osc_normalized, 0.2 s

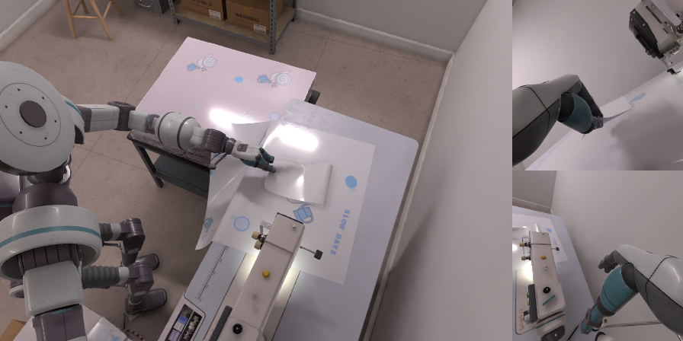R 442 -626 498, 1 0 -100, 100 0 1, 119, tips 21 -14 152, 30 130 154, 6 130 155. L 753 20 44, 61 -46 -65, -50 41 -76, 0, tips 19 -48 154, 26 -62 154, 9 -55 79. Camera 486 -628 1303, 15 46 -88, 94 -34 -2

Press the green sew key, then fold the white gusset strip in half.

[0.000, 0.000, 0.000, 0.000, 0.000, 0.000, -1.00, 0.000, 0.000, 0.000, 0.000, 0.000, 0.000, 0.000, 0.000, 0.000, 0.002, 0.001, -0.003, 0.000, 0.000, 0.000, 1.00, 0.000, 0.000, 0.000, 0.000, 0.000, 0.000, 0.000, 0.000, 0.000]
